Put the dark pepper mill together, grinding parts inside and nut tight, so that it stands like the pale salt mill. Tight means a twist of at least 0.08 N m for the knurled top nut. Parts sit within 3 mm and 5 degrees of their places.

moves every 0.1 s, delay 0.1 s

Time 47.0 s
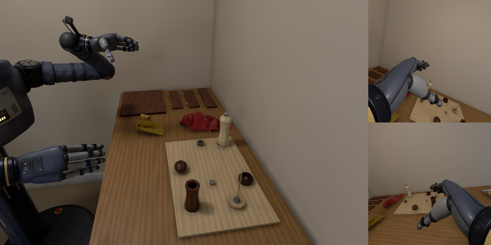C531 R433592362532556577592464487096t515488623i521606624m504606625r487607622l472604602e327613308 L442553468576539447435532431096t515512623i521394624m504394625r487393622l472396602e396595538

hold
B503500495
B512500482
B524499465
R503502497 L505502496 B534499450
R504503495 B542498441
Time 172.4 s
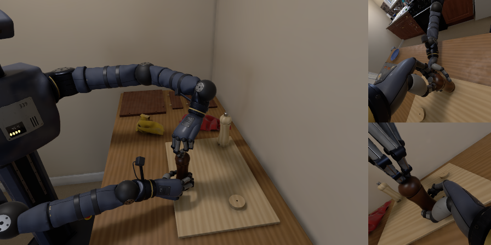C531 R497651404538536585591499460039t516517624i525571625m507573625r490543556l478542551e381634345 L497623405500600501545499589019t515472624i524438625m506437626r490457556l478458551e459578486

L500501499499452500500t500502500r500501504l500501504e488484538
L500502499499455500500m500499499r500503504l500501503
L500502500499458500500i499500500r500502504l500500502
L500501500499461500500e493481510
L500500499499462500500m501501500l501500502
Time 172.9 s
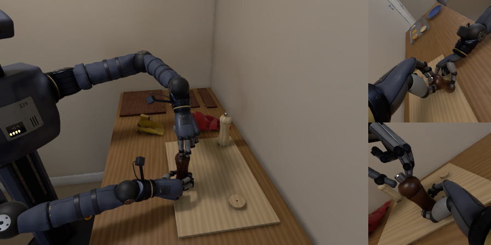C531 R497651404538536585591499460039t516517624i525571625m507573625r490543556l478542551e381634345 L497623405500600500469500595028t515474624i524432625m506431625r490460562l478460556e454571498

L500500498500462500500r500500502e498479493
L501501499500461500500r500499501l500500502
L502501499500459500500r500499501e502482480
L501502499500454501500
L501500499500450501500l500500501e505484462
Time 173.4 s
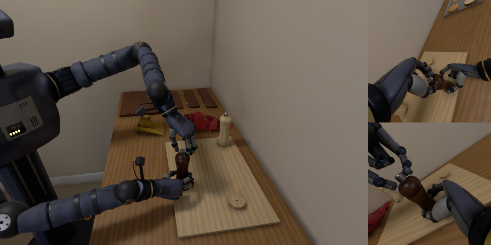C531 R497651404538536585591499460039t516517624i525571625m507573625r490543556l478542551e381634345 L497623405500600500410500543027t515474624i523432625m507432625r490460566l478460558e454559491

L501501499501447500500
L502500499501445500500
L502501499501444500500l501501501e503497445
L501502499501443501500
L500501499500443501500
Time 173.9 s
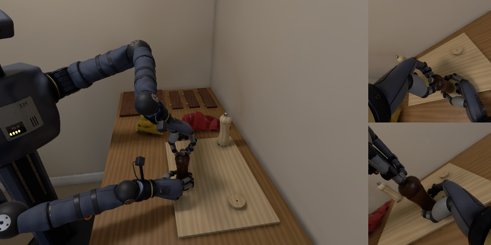C531 R497651404538536585591499460039t516517624i525571625m507573625r490543556l478542551e381634346 L497623405501600499410500456027t515474624i523432625m507432625r490460566l478461559e456556470

L500502499500451501500e499511457
L500502499501472501500
hold
hold
hold
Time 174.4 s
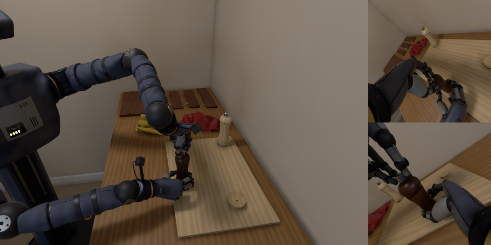C531 R497651404538536585591499460039t516517624i525571625m507573625r490543556l478542551e381634345 L497623405501600500458500409027t515474624i523432625m507432625r490460566l479461560e455559454

hold
Lt500499500i500501500m500501500
Lt500495500i500504500m500504500
Li500504500
Lt500496500i500505500m500504500
Lt500496500i500505500m500504500
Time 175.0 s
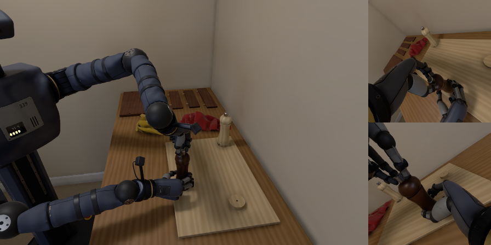C531 R497651404538536585591499460039t516517624i525571625m507573625r490543556l478542551e381634345 L497623405500600500457500410021t515471624i523435625m507435625r490460566l479461560e455559453

Li500505500m500504500
Lt500496500i500505500m500504500
Lt500499500i500501500m499500500
Lt501489497i499505498m499504498r500500499l500500498
Lt502479492i498509496m499508496r500500497l500500497
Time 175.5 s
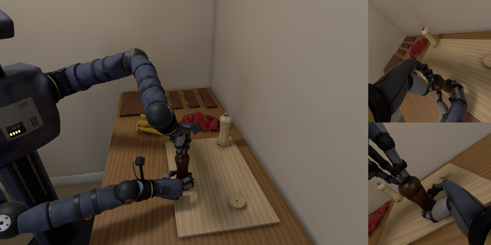C531 R497651404538536585591499460039t516517624i525571625m507573625r490543556l478542551e381634345 L497623405500600500457500410015t515469625i524440626m507439625r490460566l479461560e455559454

Lt502474490i498512495m500511495l501500497
L501498500t502477490i498512495r500500497l501499497
L501493500i498513495m500511495r500500497
L501493500500516500500t502478491l500500498
L502496500500539500500r500500497l500500498
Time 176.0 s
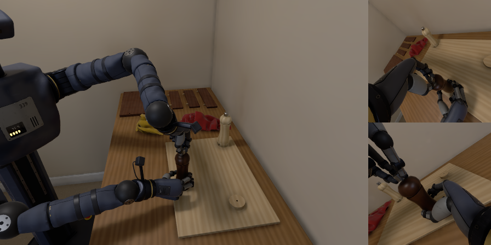C531 R497651404538536585591499460039t516517624i525571625m507573625r490543556l478542551e381634345 L497622405500600500457500410010t516465624i524440625m507440625r490460562l479460556e455559454

L501496501499552500500e500487545
L500496501499555500500t500477491r500499497l500499498e498489550
L500496500500555500500e497497552
L500496500500555500500e496505553
L501496500499555500500r499499498l500499498e495511551
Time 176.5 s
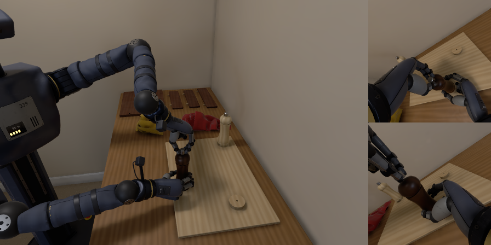C531 R497651404538536585591499460039t516517624i525571625m507573625r490543556l478542551e381634345 L497622405500600501401500487010t516465624i524440625m507440625r491459558l479460553e455556481

L501496500499554500500e494514545
L501496500499549500500e494514535
L501496499498543500500e495512525
L502496499498539500500r500498499l500499500
L502496499499538500500
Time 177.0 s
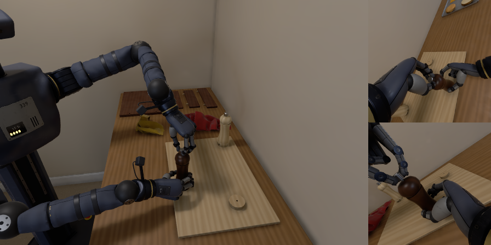C531 R497651404538536585591499460039t516517624i525571625m507573625r490543556l478542551e381634345 L497622405500600501424499565010t516465624i524440625m507440625r490458556l478459551e453562497

L502496499499538500500e504524504
L502496499499539501500e507527496
L502496500499541501500
L501497499500543500500
L501497499500546500500
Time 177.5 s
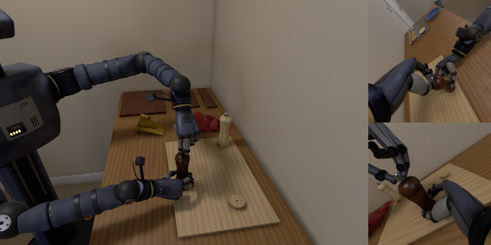C531 R497651404538536585591499460039t516517624i525571625m507573625r490543556l478542551e381634345 L497622405500600500495500600010t516465624i524440625m507440625r490457555l478458551e456575494

L501497499500551500500
L501497499500554500500e510504444
L500497499500556500500
L500496499500548500500
L499496499501526501500t499478491
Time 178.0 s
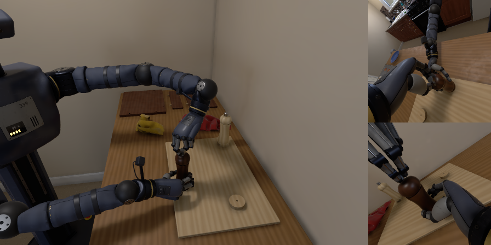C531 R497651404538536585591499460039t516517624i525571625m507573625r490543556l478542551e381634345 L498622405500600499573500568010t516465624i524440625m507440625r490457555l478458551e461579471

hold
hold
hold
L501501499t500486496i498508498m499507497
L501505500500497499500t500498500i500501500m500501500
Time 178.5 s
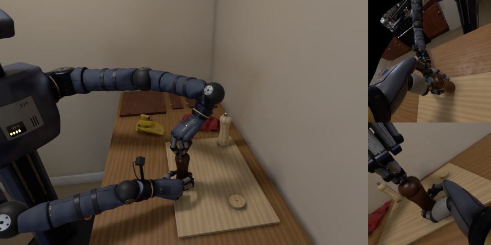C531 R497651404538536585591499460039t516517624i525571625m507573625r490543556l478542551e381634345 L497622405499600500586501550010t516465624i524440625m507440625r490457555l478458551e460579461

L501505501501478499500t500501500i500499500m500499500e500501534
L501504502501456500500t500502500i500497500m501497500e499498559
L501502502500446500500t500503499i500496499m500496499e494495566
L500502501499445500500t500506500i500494500m500494500r500501501l500501501
L500502500499448500500i500494500m500495500r500501502l500500503e487490550
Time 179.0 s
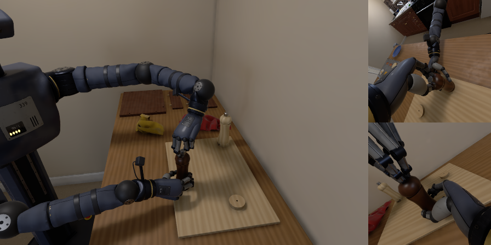C531 R497651404538536585591499459039t516517624i525571625m507573625r490543556l478542551e381635345 L497623405501600501540499592018t516469624i524436625m507436625r490457556l478458551e458577487

L500502500499452500500i500497500r500502506l500501504
L500502500499456500500m500499500r500501504l501502506e489483526
L500502500499460500500r500502506l501502503
L500501499499462500500t499501500r500501505l500500502
L500501499499462500500l500500502e496481500
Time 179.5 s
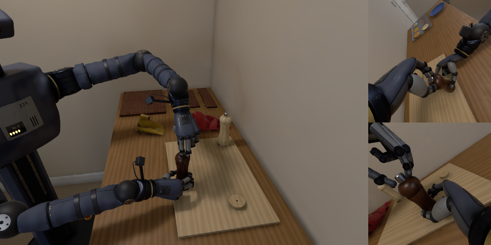C531 R497651404538536585591499460039t516517624i525571625m507573625r490543556l478542551e381634345 L497623405500600500458500591027t516474624i524432625m507432625r490460563l478460557e454569499

L500501499500461500500e498478492
L501501499500461500500r500500501
L501501499500458500500e503483477
L501501499500453501500l501501501
L501500499500448500500e506485458
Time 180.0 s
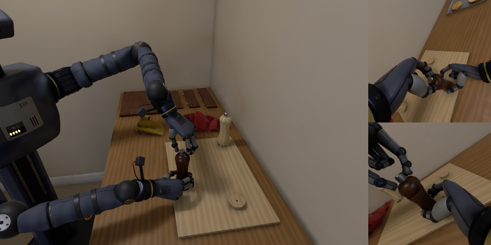C531 R497651404538536585591499459039t516517624i525571625m507573625r490543556l478542551e381634345 L497624405500600500411500546027t515474624i524432625m507432625r490460566l478460559e454561494

L502501499501445500500
L502501499501444500500e504492447
L501501498500444501500
L501501499500444501500
L501502499501444501500e499510451
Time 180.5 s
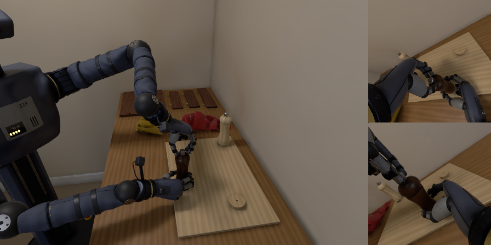C531 R497651404538536585591499460039t516517624i525571625m507573625r490543556l478542551e381634346 L497623405501600499414500450027t515474624i524432625m507432625r490460566l479461560e456556469

L500502499501457501500
L499501498501479501500
L500502500
hold
hold
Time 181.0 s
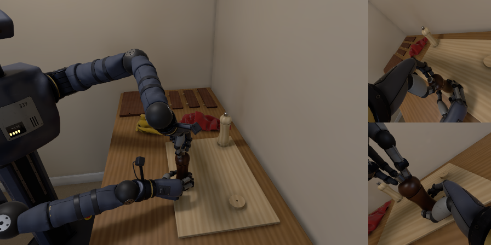C531 R497651404538536585591499460039t516517624i525571625m507573625r490543556l478542551e381634345 L497623405500600500458500409027t515474624i524432625m507432625r490460566l479461560e456560454

hold
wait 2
Lt500495500i500504500m500504500
hold
Lt500495500m500504500
Lt500496500i500504500m500505500
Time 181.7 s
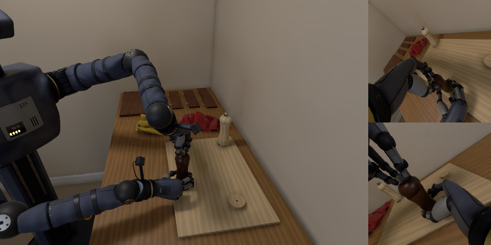C531 R497651404538536585591499460039t516517624i525571625m507573625r490543556l478542551e381634345 L497623405500600500457500410020t515470624i524436625m507436625r490460566l479461560e456560454

Lt500496500
Lt500496500i500504500m500505500
Lt500501500i499504500m500505500
Li499499500m500506500
Lt501489497i499503499m499504498r500500499l500500499
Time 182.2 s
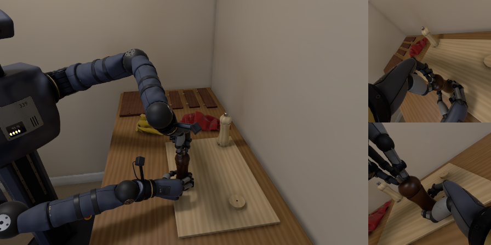C531 R497651404538536585591499460039t516517624i525571625m507573625r490543556l478542551e381634345 L497623405500600500457501410015t515470625i524440625m507440626r490460566l479461560e456560454

Lt502477493i499507498m499506496r500500497l500500497
Lt503471489i498512496m499510494l501500497
Lt503474490r500500497
L501499500i498514495m499512495r500500497l501499497
L502495500
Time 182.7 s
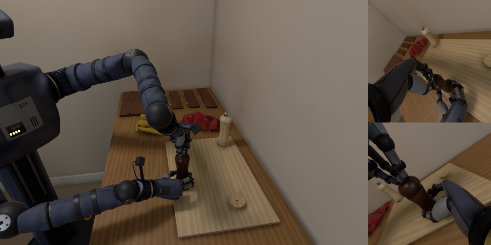C531 R497651404538536585591499460039t516517624i525571625m507573625r490543556l478542551e381634345 L497623405500600500457501410011t515465624i524439625m506440625r490460563l479461556e456560454

L502494500500512500500t502476490r500500497l500500498
L501496500500534500500i497513495r500500497l500500498e500487528
L501497501499550500500e500486543
L500497502499555501500
L500497501500555500500r500499498l500499498
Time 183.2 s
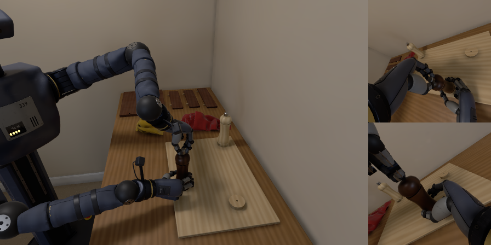C531 R497651404538536585591499460039t516517624i525571625m507573625r490543556l478542551e381634346 L497622405500600500417500445009t516465624i524440625m505441625r490460558l479460553e456556464

L501497500500555500500e496503552
L501497499499555500500
L501497500499554500500t500477491r499499499l500499499e493511546
L501497501499551500500
L501497500499545500500
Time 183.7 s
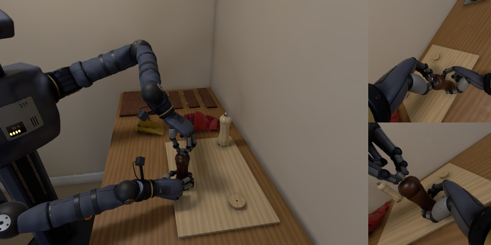C531 R497651404538536585591499460039t516517624i525571625m507573625r490543556l478542551e381634345 L497622405500600501413499550009t516465624i524440625m505441625r490459556l478459551e453561494

L502497499499540500500r500498500
L503497499499538501500
L503497499499538501500t499477491i497513495
L502497499499538500500e505524499
L501497500499540500500
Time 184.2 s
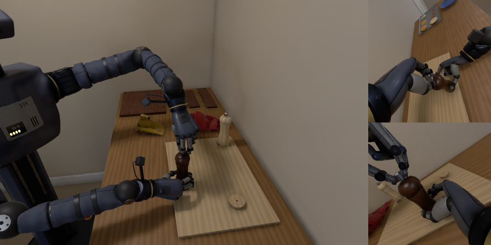C531 R497651404538536585591499460039t516517624i525571625m507573625r490543556l478542551e381634345 L497622405500600501462499593009t516465624i524440625m505441625r490457556l478458551e453568499

L502498500499542500500
L502498499500545500500
L501498499500550500500
L501498499500554500500e512503444
L501498499501556500500t499477490m501511494r500500499
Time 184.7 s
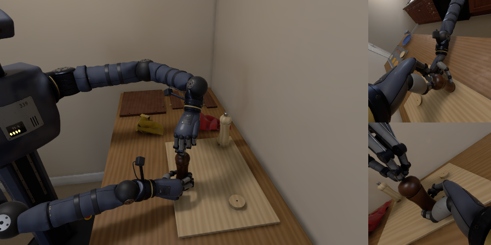C531 R497651404538536585591499460039t516517624i525571625m507573625r490543556l478542551e381634345 L497622405500600499545500590009t516465624i524440625m505441625r490457556l478458551e459578486

L500497499501551500500
L499497499501531501500
hold
hold
hold
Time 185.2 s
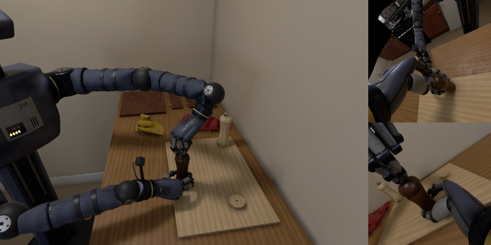C531 R497651404538536585591499460039t516517624i525571625m507573625r490543556l478542551e381635346 L497622405499600499587501550010t515465624i524440625m506441625r490457556l478458550e460579462

hold
L501501499t498483494i498510496m500508496
L501505500500497500500t499495499i499503499m500502499
L501506501500477499500t500501500i500499500m500499500
L501505501501456500500t501502500i500497500m500498500e499500560
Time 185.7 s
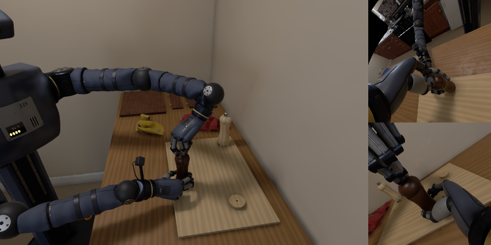C531 R497651404538536585591499460039t516517624i525571625m507573625r490543556l478542551e381635346 L497623405500600500583500555012t514466625i524440625m506440625r490457556l478458550e460579462

L501503502500446500500t501503499i500496500m500497500e495495565
L501503501499445500500t500504500i500496500m500496500r500500501
L500502500499449500500t500507500i500493500m500493500r500501502l500501503e487490550
L500502500499453500500t500505500i500496500r500502506l501503504
L500502500499456500500i500498500r500501504l501502506e489481525
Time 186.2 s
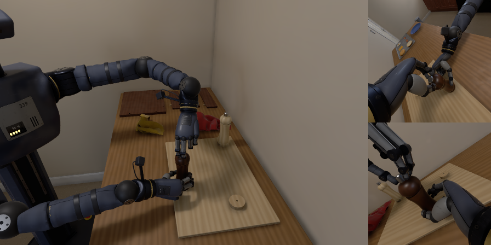C531 R497651404538536585591499460039t516517624i525571625m507573625r490543556l478542551e381634345 L497623405500600501495500600027t515473624i524432625m506432625r490458558l478460553e456575495

L500502500499459500500t500501500m501500500r500503504l500501503
L500500499499461500500m500501500r500502503l500500502
L501501499500462501500m500501500r500501503l500500502
L501501499500462501500r500500502e499479491
L501501499500461500500r500500502
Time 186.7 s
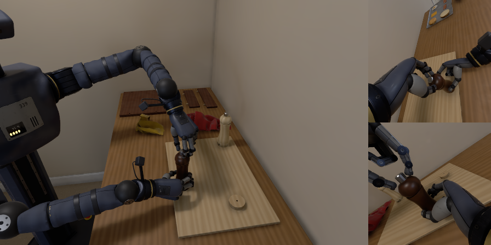C531 R497651404538536585591499460039t516517624i525571625m507573625r490543556l478542551e381634345 L497624405500600500429500571028t515474624i524432625m506432625r490461564l478461557e453564498

L501501499500457500500r500500502l500500502
L501502499500451500500e505485467
L502501499501447500500r500499501
L502500499501445500500e506488449
L501501498500444501500
